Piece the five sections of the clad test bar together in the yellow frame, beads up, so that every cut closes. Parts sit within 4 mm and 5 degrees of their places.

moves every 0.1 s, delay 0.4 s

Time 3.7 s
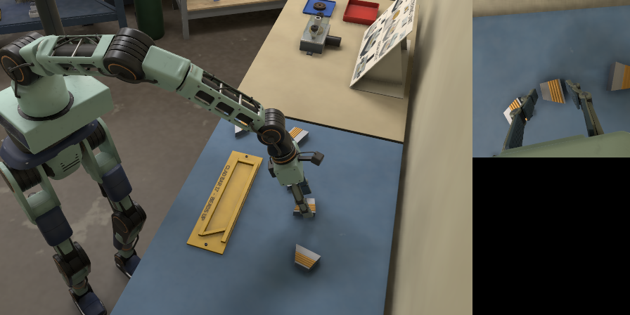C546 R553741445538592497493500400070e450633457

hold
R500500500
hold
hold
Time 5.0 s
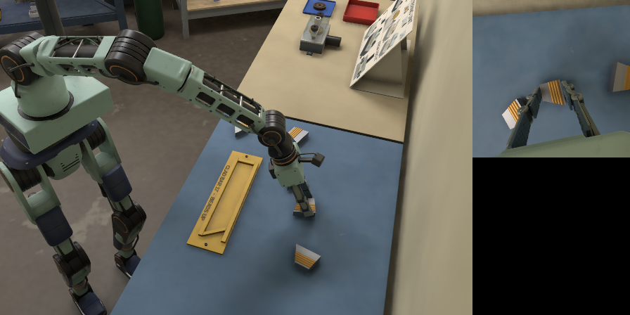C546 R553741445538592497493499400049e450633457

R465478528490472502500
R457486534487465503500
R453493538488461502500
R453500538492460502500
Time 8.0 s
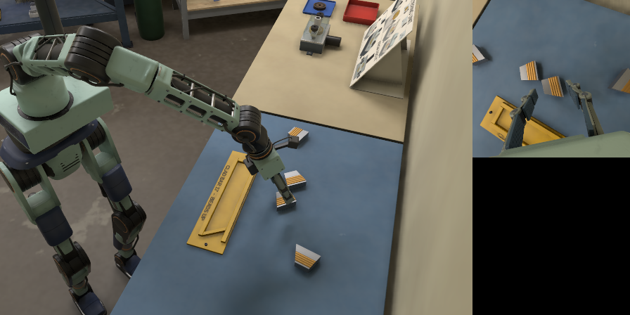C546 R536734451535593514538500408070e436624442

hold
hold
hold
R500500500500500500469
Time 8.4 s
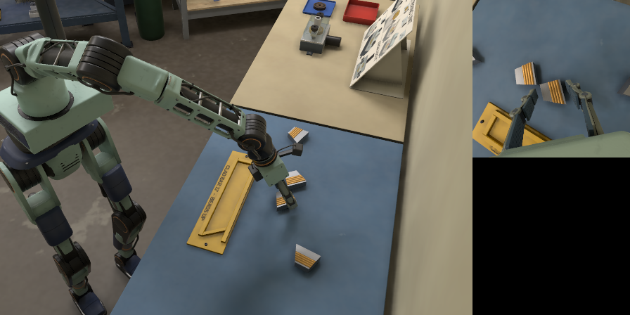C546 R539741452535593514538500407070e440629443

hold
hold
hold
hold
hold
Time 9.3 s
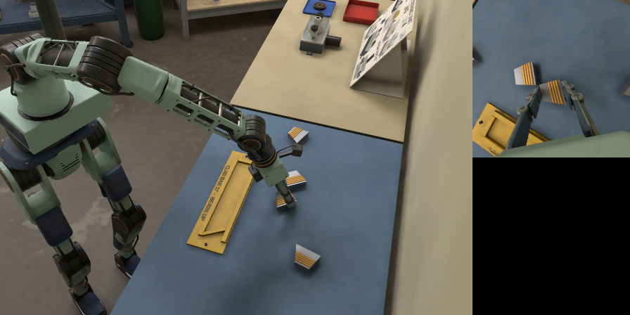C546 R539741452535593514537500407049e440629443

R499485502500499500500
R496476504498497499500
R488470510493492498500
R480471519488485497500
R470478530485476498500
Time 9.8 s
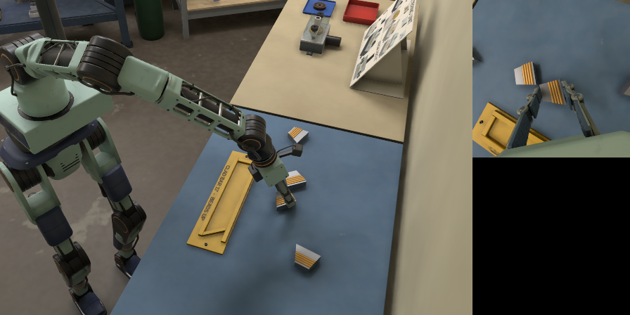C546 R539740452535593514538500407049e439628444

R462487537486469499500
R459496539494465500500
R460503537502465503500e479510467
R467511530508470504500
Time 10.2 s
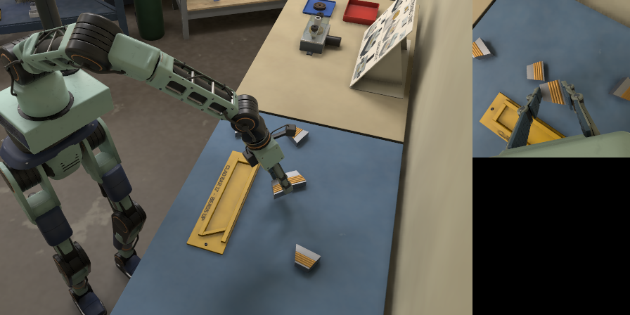C546 R532728458537593508553487416049e433611450

R478515522510477504500
R488515513508487503500
R495513505504495502500
R498509502
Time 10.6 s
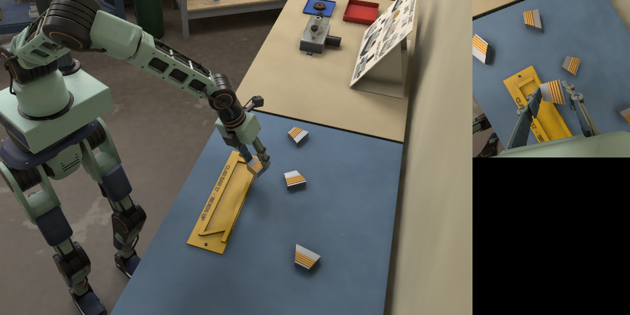C546 R515727475529594519587483453049e425612441

R500504500
hold
R500499500
hold
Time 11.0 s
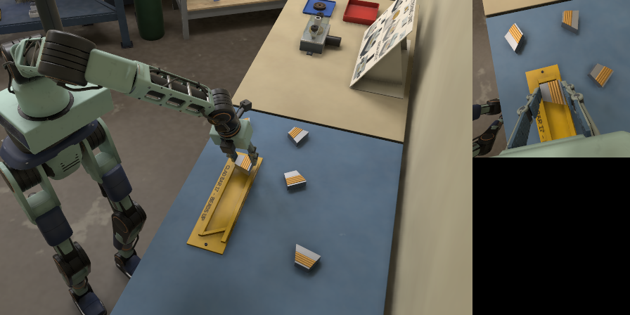C546 R510734480521592532594490468049e426621434

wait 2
R499499500500500499500
R498501501
R497503502500499499500
R497504502500499499500
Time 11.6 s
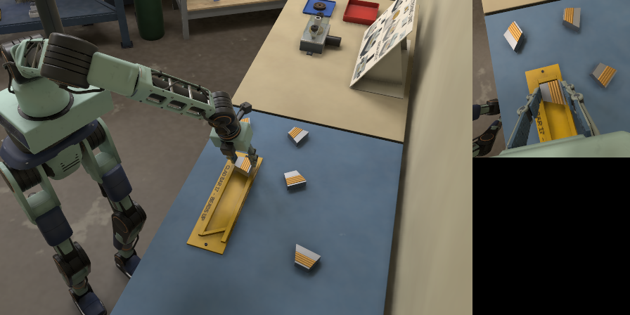C546 R510735480521592532594490467049e426621434

R497504501
R498503501
R501502502501500502500
R502502503502500505500
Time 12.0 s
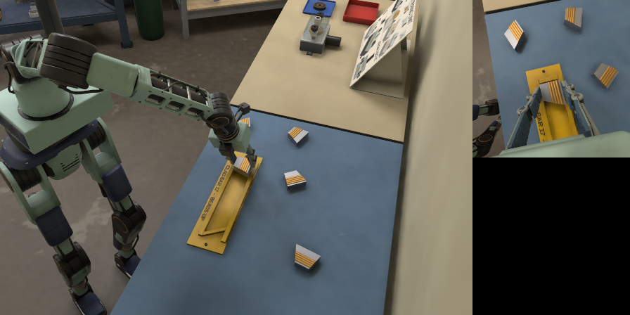C546 R509736480522592533594489468049e426621434

R503503504503500507500
R503502503502500506500
R502501503501500503500
hold
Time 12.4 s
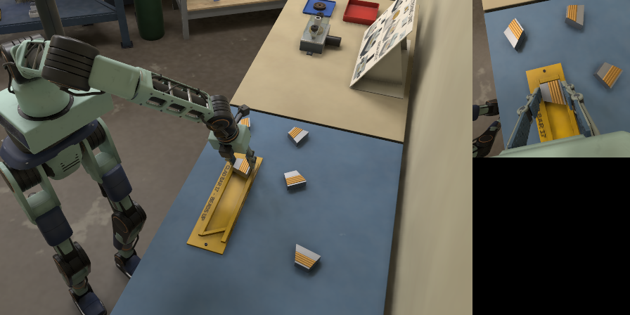C546 R509738481519592534594492468049e427624434

hold
R500499500500500500500
hold
hold
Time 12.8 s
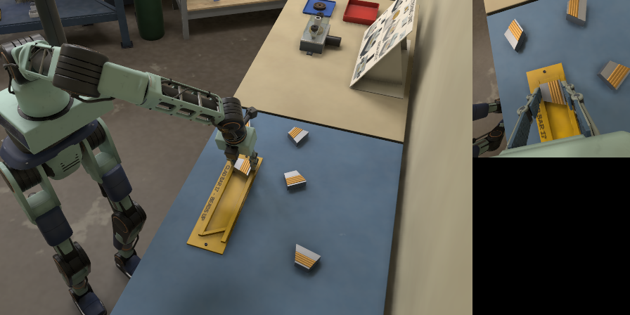C546 R510739481513593535595499468049e430627435

hold
R500499500500500500500
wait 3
R500499500500500500511
R500500500
hold
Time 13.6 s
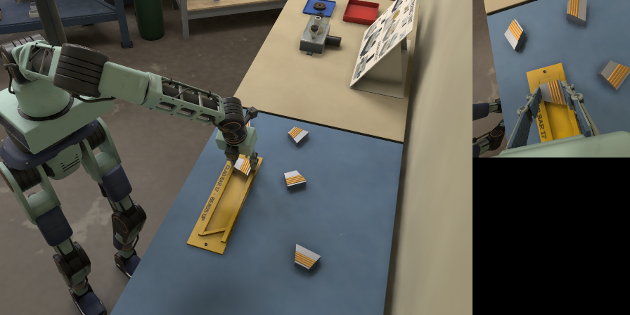C546 R510739481512593535595500468049e430627435

hold
R499500500500500500510
R500499501
R501497502501500499500
R503491504500500498500
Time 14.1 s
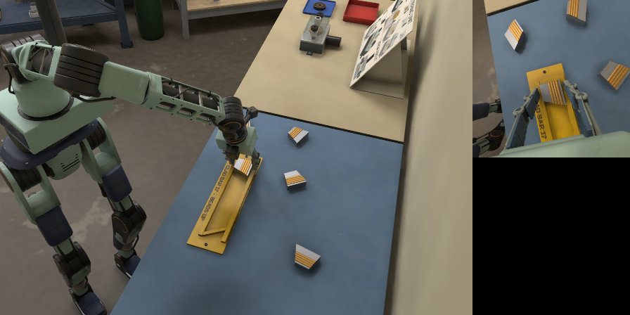C546 R510739481513593535595500468060e430627435

R505483505498502497500
R514477511495505494500
R524477519491508491500
R535482528490511491500
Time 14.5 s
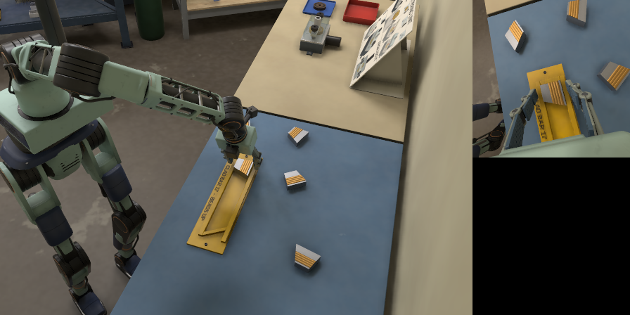C546 R510738482513592536595499467070e430626435

R543487534491512493500
R548492538496512496500
R549498539503512500500
R547505536509510504500
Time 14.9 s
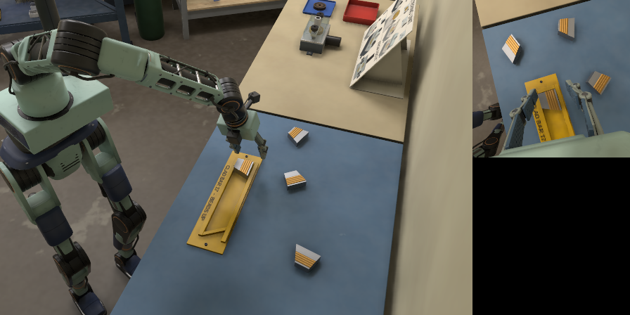C546 R518729488526593525590486460070e433613449

R544511534512508506500
R534514528512506506500
R522514519509504505500
R512511510505502503500
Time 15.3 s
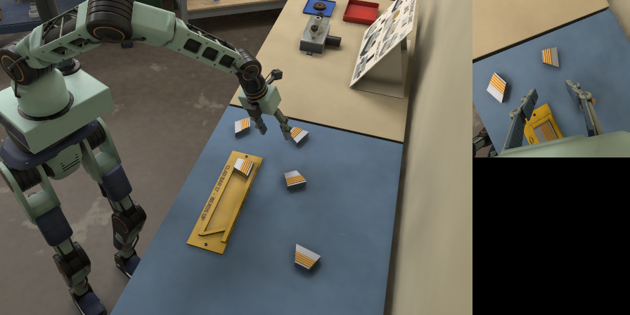C546 R539726504532593518582483445070e447619466

R505507503
R501502501
hold
hold
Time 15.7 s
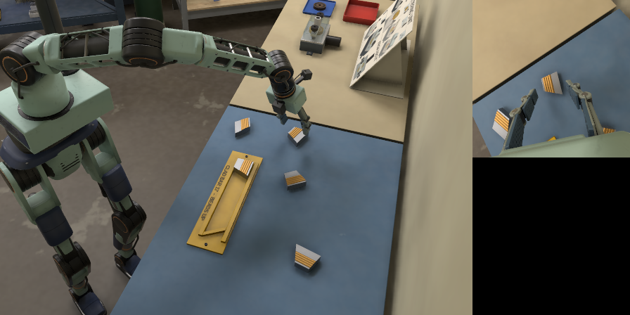C546 R552732515524592529578499437070e456636471

R500501499
hold
hold
hold
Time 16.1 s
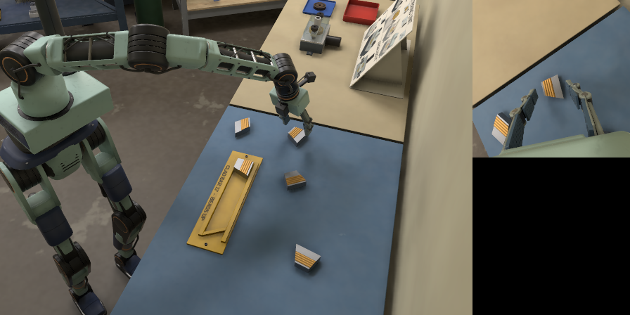C546 R552733516524592530578500437070e456637471

R501504501
R502509503
R503516505501501500500
R504519506
R503514504
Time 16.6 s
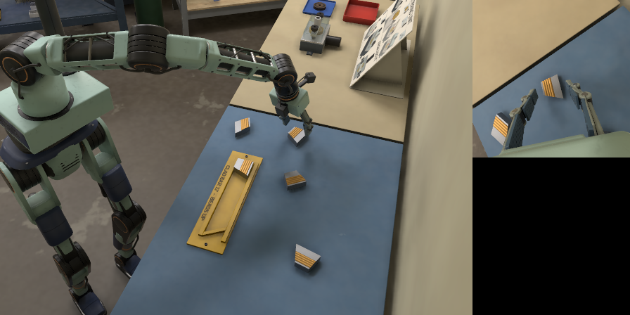C546 R552733515525592530578500437070e457637471

R501508502
R501503500
hold
hold
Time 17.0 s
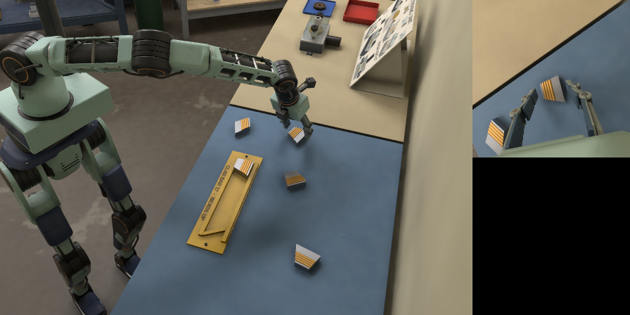C546 R553740518525592530577500436070e458642473

R500499500500500500469
hold
R500500500
hold
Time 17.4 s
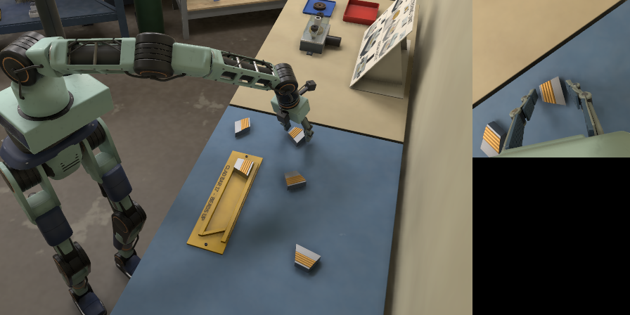C546 R554742518525592530577500436070e459643473

hold
hold
hold
hold
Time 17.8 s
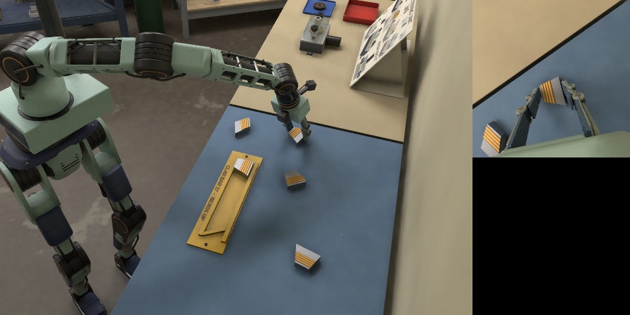C546 R554741518525592530577500436050e459643473

R500498500
R500494500
R499485499499501500500
R498476498499504500500e494482496
R493472493499512499500e489467495
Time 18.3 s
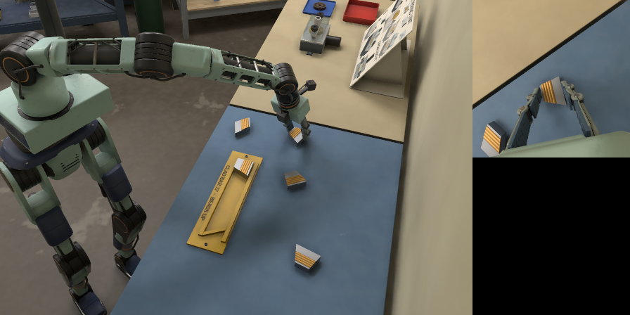C546 R554741518525592530577500436049e459643473

R487475487499522499500
R480481480499532501500
R475487476501540502500
R473491472503544502500
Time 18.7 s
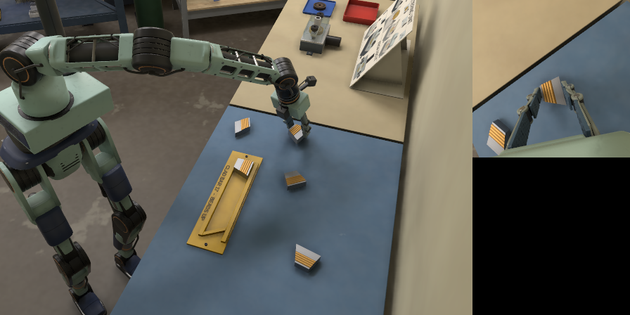C546 R553735517526592528574499432049e456634472

R472492471506544503500
R472493472508545503500
R472495472510545502500
R472497472510545501500
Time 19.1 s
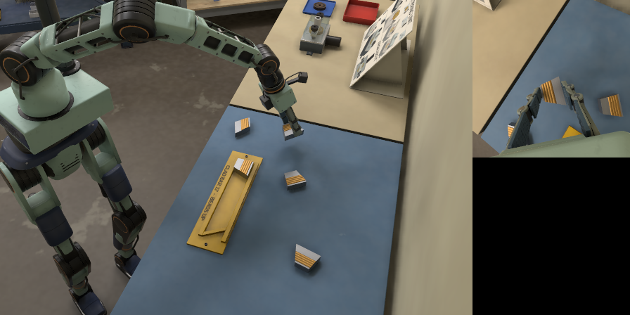C546 R544728508537592511530500405049e447612480

R472498471510545500500
R472499472508545499500
R471500473506545499500
R471501473503545500500
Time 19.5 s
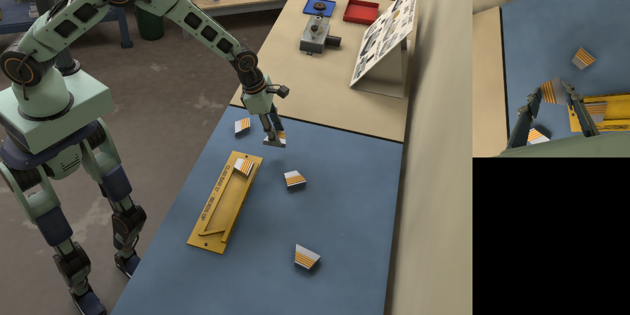C546 R532726495537593498463512408049e440601490

R472502473500546502500
R473505474497545504500e508513535
R475506476495541506500
R479510480495534507500
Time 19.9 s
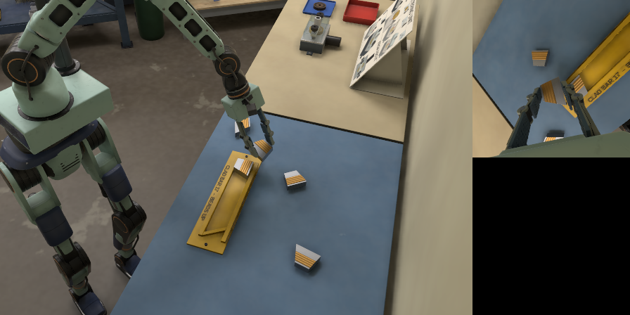C546 R519726482532593484414522454049e436596503

R485513486496525507500
R491515492498514504500
R496513497499506502500
R498508499
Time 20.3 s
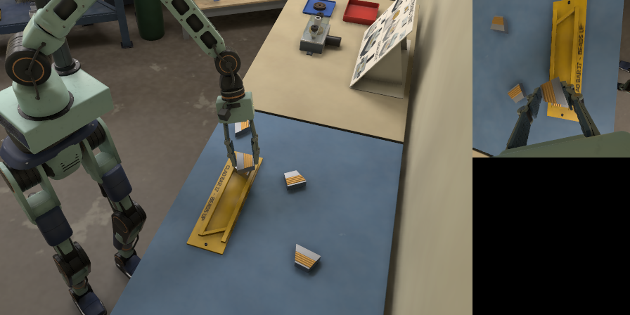C546 R508728471509593465402515515049e441604515

R500504500
hold
hold
hold
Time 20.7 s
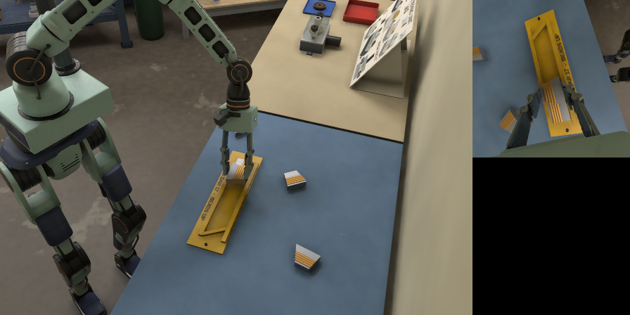C546 R505734468496592461406510533049e445610516

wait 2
R500500501499500500500
R502502501498500501500
R502503501497500501500
R500503501
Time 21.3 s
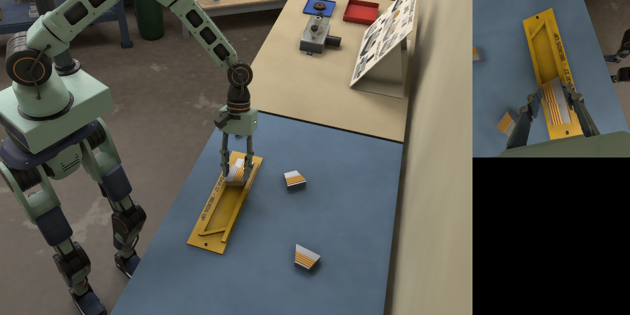C546 R505735468497592461406510533049e446610516

R498503502500500500500
R499502502501500502500
R501503501502500504500
R502503501502500506500
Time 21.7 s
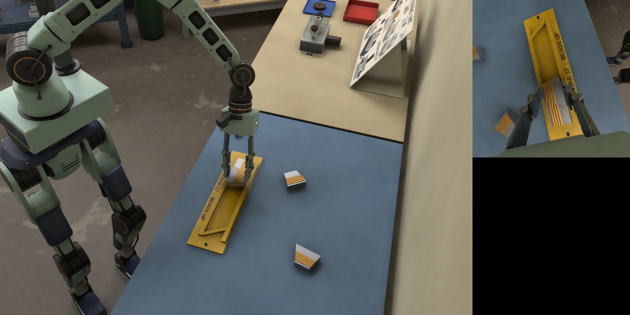C546 R506737468496591458406511533049e447613518

R502503501502500507500
R502502501502500504500
hold
hold
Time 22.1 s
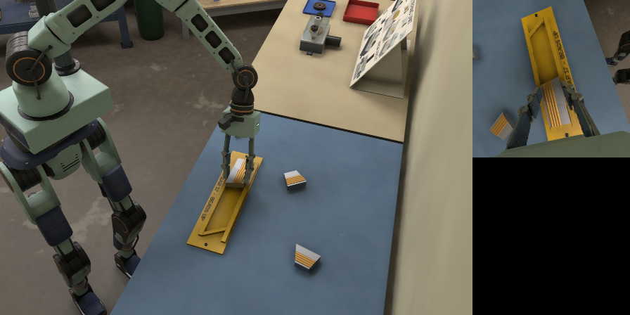C546 R506738468490591460406504533049e449616516

R500499500500500500500
hold
hold
hold
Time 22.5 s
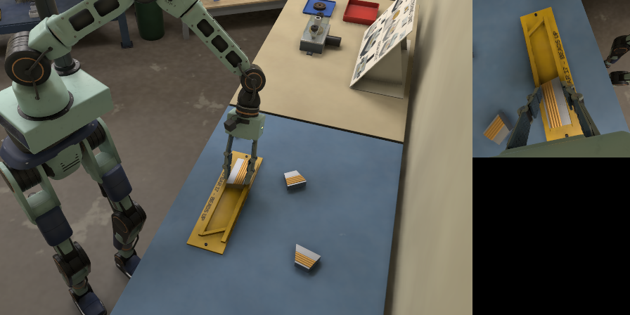C546 R506739468486591461406500533049e451618514

R500500500500500500511
hold
hold
hold
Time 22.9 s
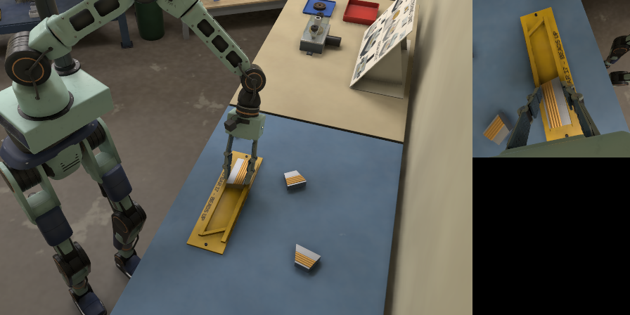C546 R506739468486591461406499533049e451618514

R500500500500500500510
R500498501
R500496501500500499500
R501490500500501497500
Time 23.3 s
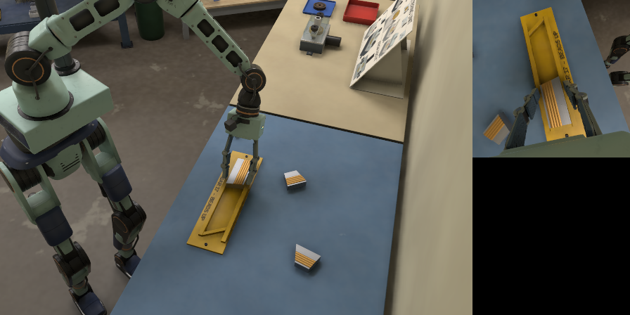C546 R506739468486591461406499533060e451618514

R504482500500501494500
R510478501502503486500
R516479500504506476500
R524483499511512471500
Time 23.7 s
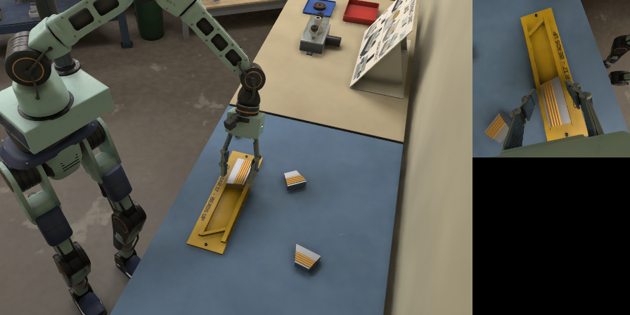C546 R506737468488591461406501534070e450616515

R533488501518517470500
R543492499522523474500
R549496499526528480500
R549504499529529488500
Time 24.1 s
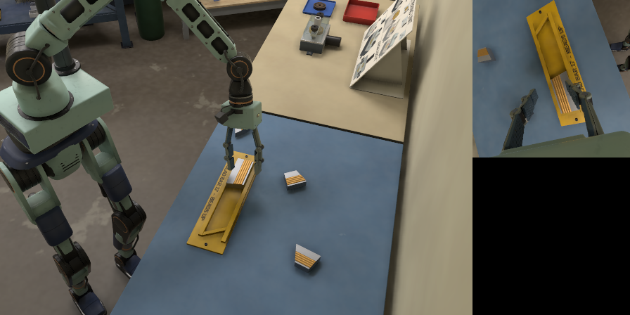C546 R513728469514594469414527544070e441604512

R546511499529527493500
R535513500524519497500
R522513501518511500500
R511510501511505500500
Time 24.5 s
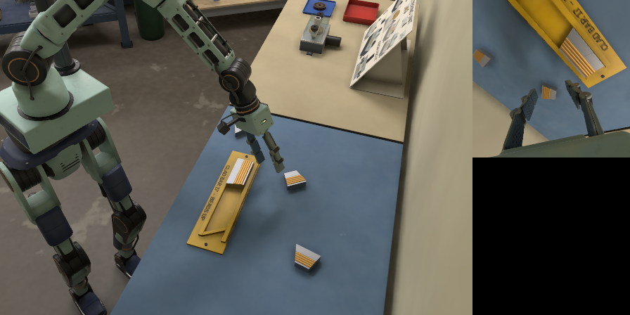C546 R533727469535594493449525582070e444605494

R504506501
R500502501
hold
hold
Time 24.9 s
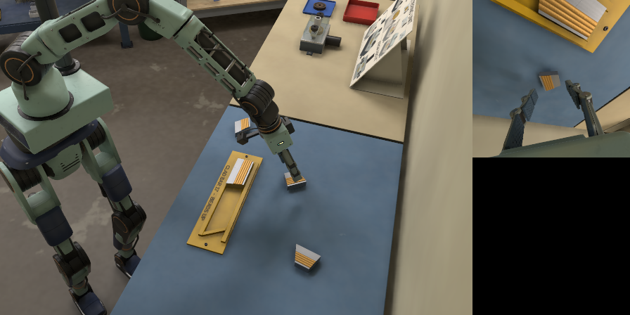C546 R544733469536593511468501595070e450615483

hold
hold
R501504500
R502509500501501501500
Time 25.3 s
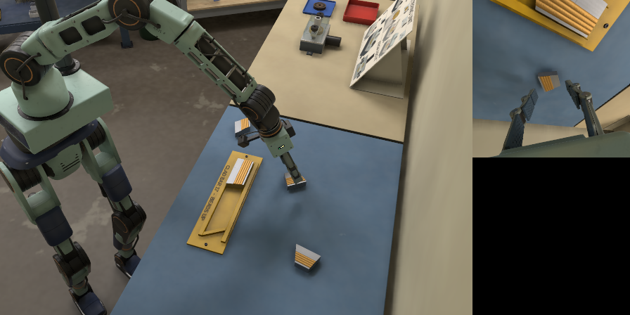C546 R544733469537592512468501595070e450616482

R503516500
R505519500
R504515501
R503507501
R501503501
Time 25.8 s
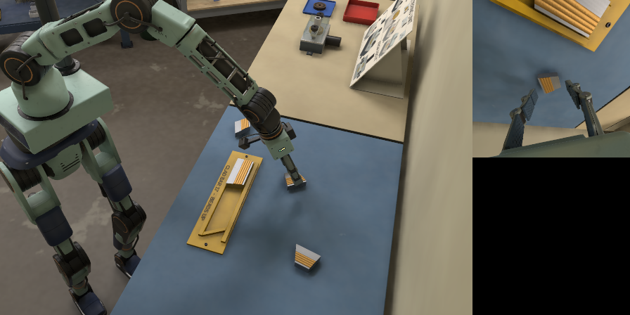C546 R544737469536593512469500595070e452619481

hold
hold
R500499500500500500469
hold
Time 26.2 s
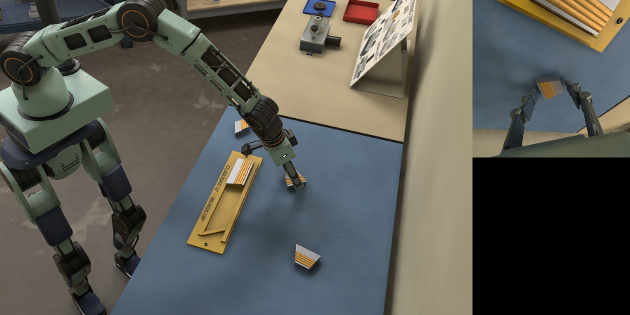C546 R546742470536593512469500595070e454622481

hold
hold
hold
hold
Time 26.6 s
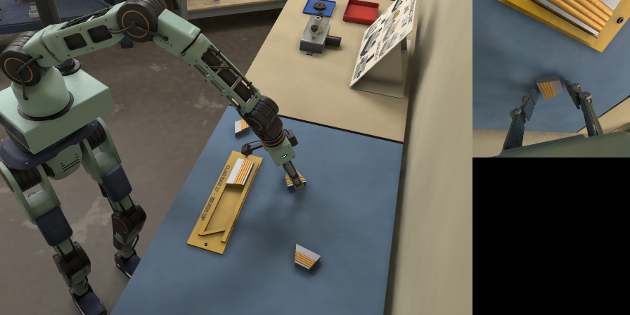C546 R546741470536593512469500595062e454622481

hold
hold
R500498500
R500495500
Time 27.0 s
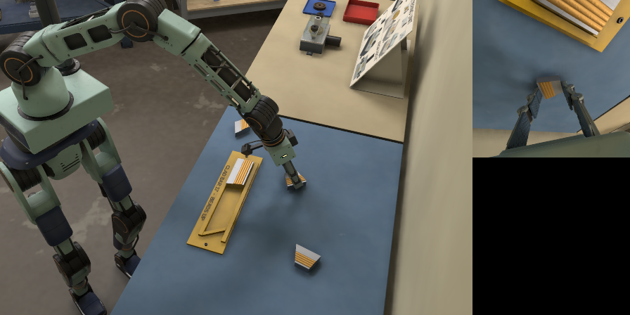C546 R546741470536593512469500595049e454622481

R499486499500499500500
R496478498499498499500
R487472495495494499500
R477472491492488498500
R465476486488482498500
R454483481485477499500
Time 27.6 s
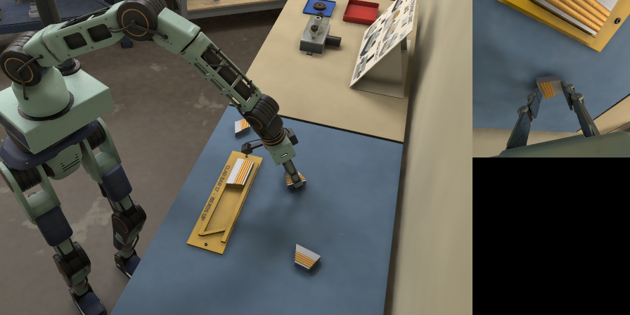C546 R545738469536593512468500595049e452619481

R449489480487473500500
R446494479491470501500e466477464
R448501479499469503500
R451505481506470504500
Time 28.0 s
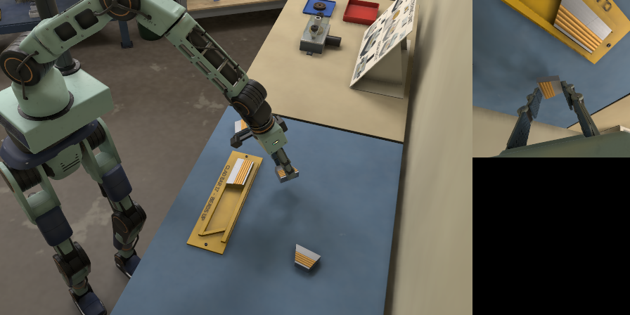C546 R533728465537593506449514585049e441604480

R462510485509476505500
R472514490509482505500
R485515495506489503500
R494513498503496501500
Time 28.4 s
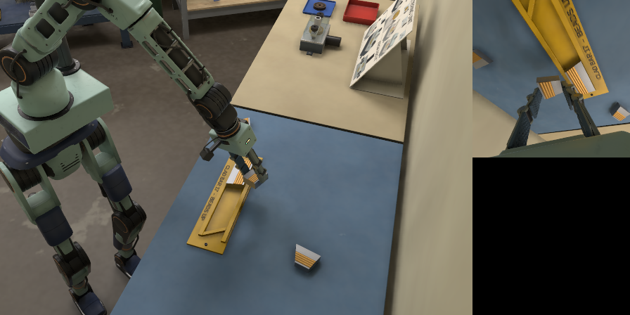C546 R511726456531594514417520552049e428598461

R499507501
R500503500
hold
R500499500500500500500
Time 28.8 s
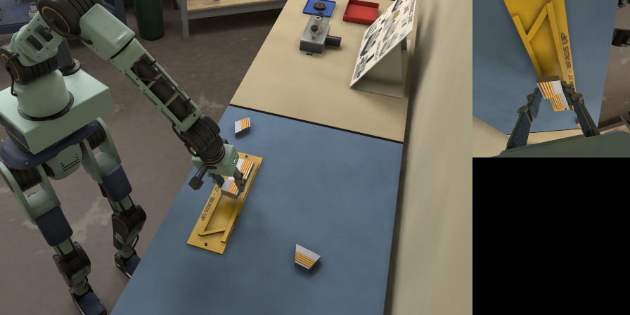C546 R500732452521593531406510533049e427605450

hold
hold
hold
R500499500
